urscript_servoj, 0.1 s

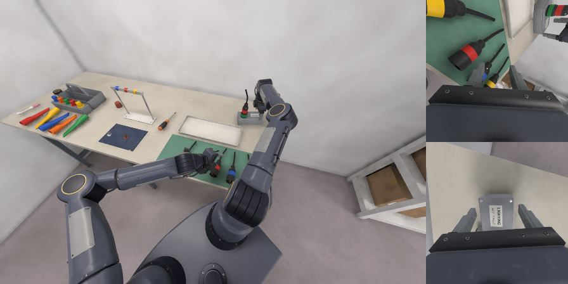R joints 66 58 43 35 122 -72 86, 414 -761 884, 2 -20 -98, -80 58 -13, 87. L joints -7 89 67 104 69 -44 -55, 295 -293 922, 3 -73 -68, 5 -68 73, 50. Torso joints 525. Camera 31 -50 1531, 47 -38 -79, -63 -78 0
servoj([1.1470, 1.0135, 0.7533, 0.6096, 2.1211, -1.2645, 1.5045]) # right
rq_move(52) # right
servoj([-0.1252, 1.5518, 1.1697, 1.8196, 1.1979, -0.7675, -0.9592]) # left
rq_move(138) # left
set_torso([0.525])

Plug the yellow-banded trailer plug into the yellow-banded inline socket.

servoj([1.2308, 0.9068, 0.7757, 0.8378, 2.1247, -1.2313, 1.4501]) # right
rq_move(128) # right
servoj([-0.1240, 1.5769, 1.1962, 1.7996, 1.2362, -0.8169, -0.8387]) # left
